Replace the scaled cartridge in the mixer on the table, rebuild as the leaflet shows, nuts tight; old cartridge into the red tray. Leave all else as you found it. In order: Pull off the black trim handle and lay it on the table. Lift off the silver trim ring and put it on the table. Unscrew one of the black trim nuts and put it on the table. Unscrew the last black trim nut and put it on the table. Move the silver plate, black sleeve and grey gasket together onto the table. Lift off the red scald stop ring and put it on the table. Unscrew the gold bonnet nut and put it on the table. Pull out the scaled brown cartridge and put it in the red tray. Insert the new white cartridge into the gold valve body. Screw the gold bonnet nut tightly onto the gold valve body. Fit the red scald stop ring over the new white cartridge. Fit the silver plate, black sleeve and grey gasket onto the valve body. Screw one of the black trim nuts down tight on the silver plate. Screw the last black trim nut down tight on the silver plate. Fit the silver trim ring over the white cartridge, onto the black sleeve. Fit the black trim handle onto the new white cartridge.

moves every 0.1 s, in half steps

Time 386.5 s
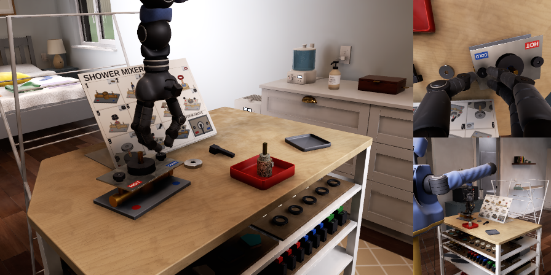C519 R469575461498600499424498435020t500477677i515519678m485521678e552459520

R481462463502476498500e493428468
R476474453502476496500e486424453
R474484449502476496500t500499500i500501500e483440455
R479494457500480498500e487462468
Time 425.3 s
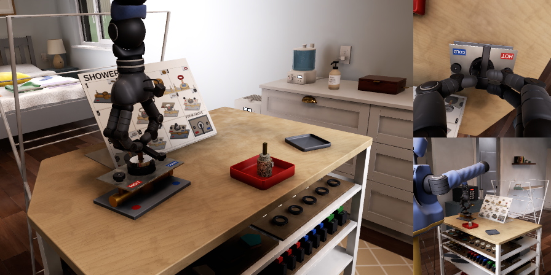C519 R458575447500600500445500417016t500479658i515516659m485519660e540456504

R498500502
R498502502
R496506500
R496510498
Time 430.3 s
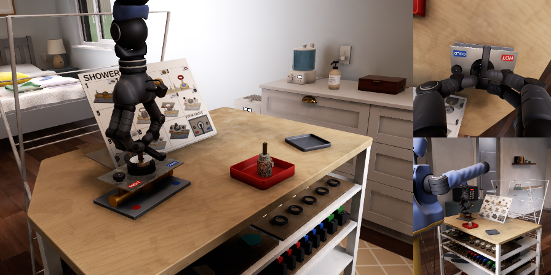C519 R459575447500600500445500417016t500479658i515517659m485519660e541457505

R494504504
hold
R496504504
R500502502
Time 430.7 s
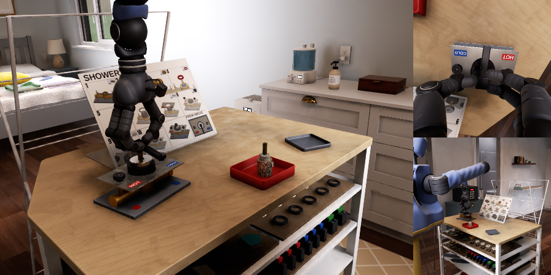C519 R459575447500600500445500417016t500479658i515516659m485519660e541457505

R498504500
R496506498
R496508498
R496508498
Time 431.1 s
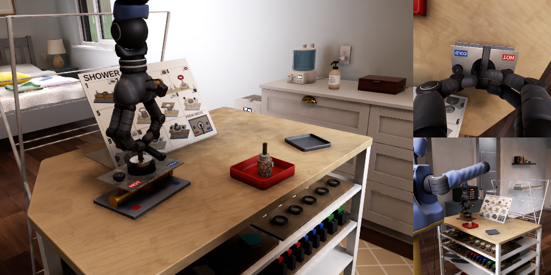C519 R459575447500600500445500417016t500479658i515516659m485519660e541457505

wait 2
R498504498
hold
R498504498
R498500496
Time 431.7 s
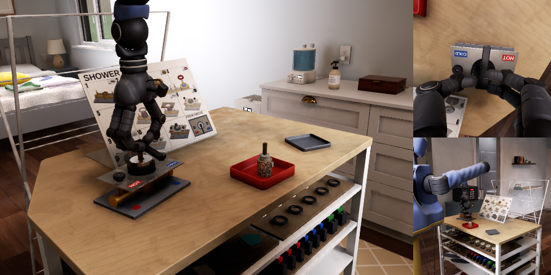C519 R460575447500600500445500417016t500479658i515517659m485519660e541457505

R498502498
R496506498
hold
R496508500
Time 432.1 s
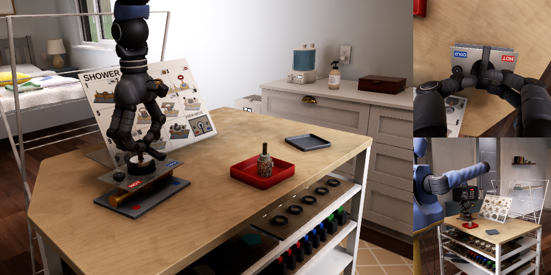C519 R460575447500600500445500417016t500479658i515517659m485519660e541457505

R496508500
R496510500
hold
R496510500
hold
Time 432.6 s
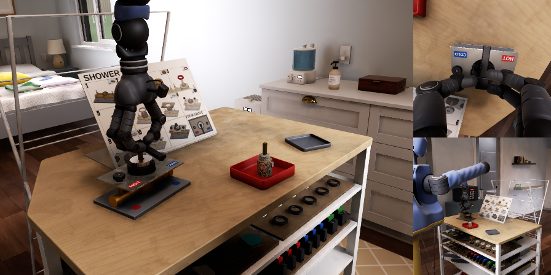C519 R460575447500600500445500417016t500479658i515516659m485519659e541457505

hold
R496508500
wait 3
R496506500
hold
R496508500
hold
R496506500
R494504498
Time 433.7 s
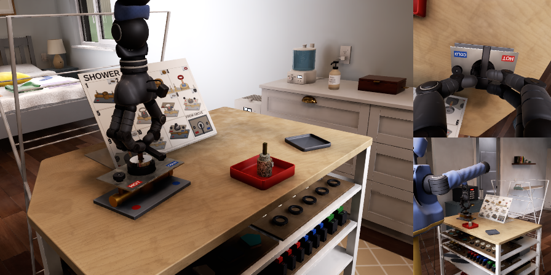C519 R460575447500600500445500417016t500479658i515516659m485519659e541457505

hold
R494502496
R492502498
R494504500
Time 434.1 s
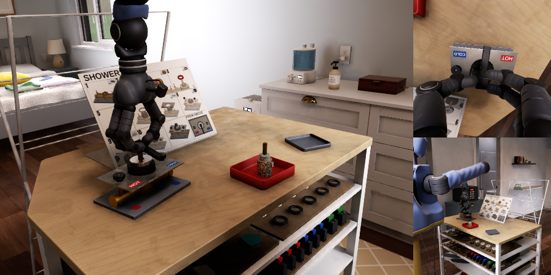C519 R459575446500600500445500416016t500479658i515517659m485519660e541457505

R496506500
R496508500
R496508500
R498508500
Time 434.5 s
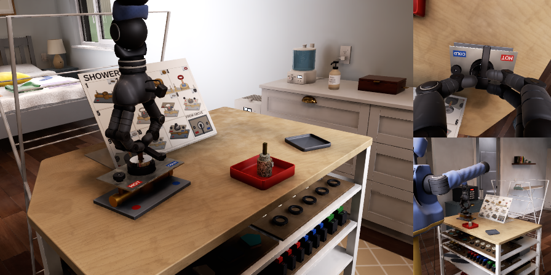C519 R459575446500600500445500417016t500479658i515517659m485519659e541457505

R496506500
R494504500
R494504502
R494504502
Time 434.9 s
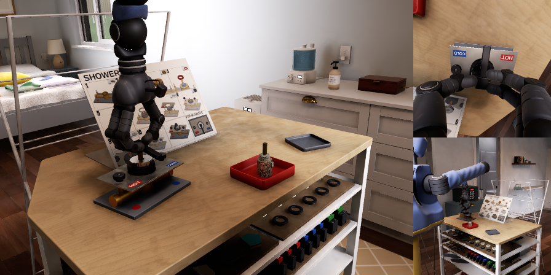C519 R459575447500600500445500417016t500479658i515517659m485519660e541457505

R494502504
R494502502
R494506500
R496508498
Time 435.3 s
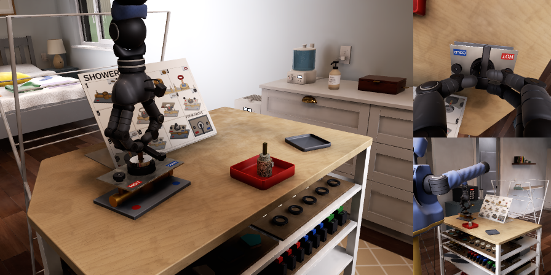C519 R458575447500600500445500417016t500479658i515516659m485519660e541457505

hold
R498508496
R498506498500500500500
R498504502
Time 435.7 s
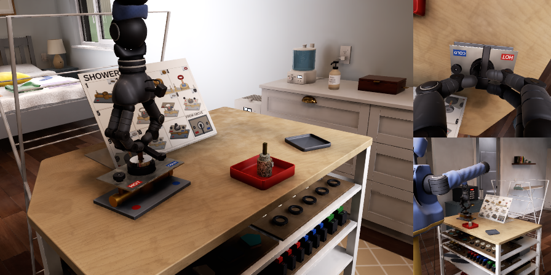C519 R459575447499600500445500417016t500479658i515517659m485519660e541457505

hold
hold
R498502500
R498504502
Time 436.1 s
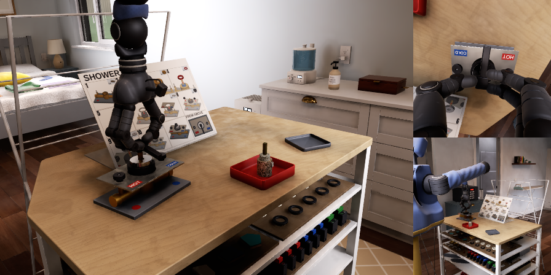C519 R459574447499600500445500417016t500479658i515517659m485519660e541457505

R496506500
R496508498
R496508498
hold
hold
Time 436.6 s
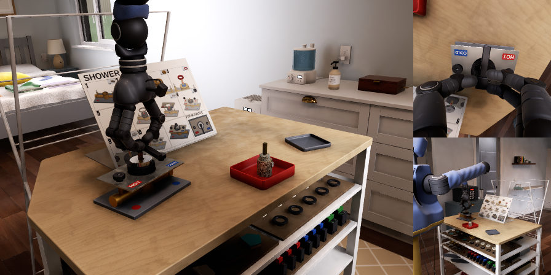C519 R459575447499600500445500417016t500479658i515517659m485519659e541457506

R498504498
hold
R498504500
R500502500
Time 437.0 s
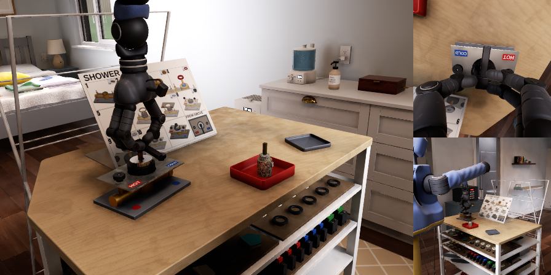C519 R459575447499600500445500417016t500479658i515517659m485519660e541457506

hold
R498504498
R496508498
R496508498
